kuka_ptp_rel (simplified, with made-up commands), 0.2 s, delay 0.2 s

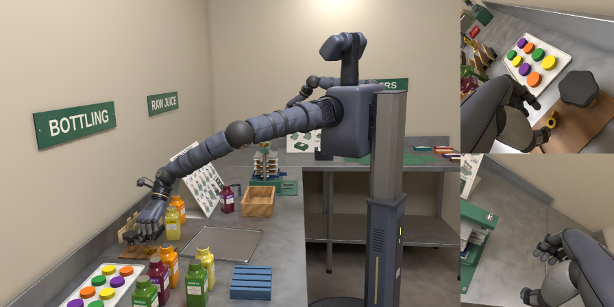R joints 124 76 -110 116 87 -65 27, 500 -320 1168, 0 0 -100, 97 26 0, 52, tips 15 13 124, 21 80 125, 4 80 125, -13 81 122, -27 83 109. L joints 76 70 -111 53 66 -63 104, 426 754 883, 0 0 -100, 26 -97 0, 17, tips 15 -25 124, 15 -69 125, 6 -44 74, -10 -40 66, -21 -39 60. Torso joints 764. Base. Camera -547 1422 1414, 64 -74 -21, -76 -65 -5

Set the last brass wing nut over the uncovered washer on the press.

R: GRIP(52.1)
L: PTP_REL {A1 -3.20, A2 -4.17, A3 1.17, A4 -7.43, A5 3.48, A6 -1.10, A7 1.37}
L: GRIP(16.7)
